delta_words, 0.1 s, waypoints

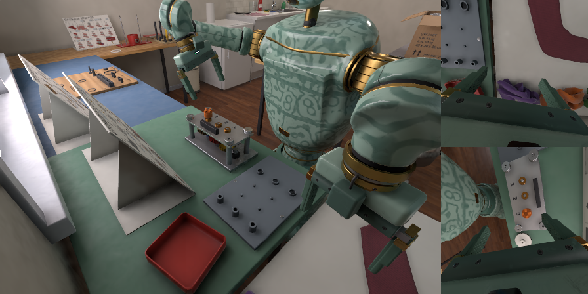R -43 258 677, 37 93 -5, -71 25 -66, 110. L 180 307 197, 0 100 0, 54 0 -84, 110. Base. Camera 461, -1 59 81, 100 1 0

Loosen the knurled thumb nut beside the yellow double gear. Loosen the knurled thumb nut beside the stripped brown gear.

R left 51 down 11 away 2 tipaway 5 cw 12 tipleft 14 L tipaway 0 B500500500
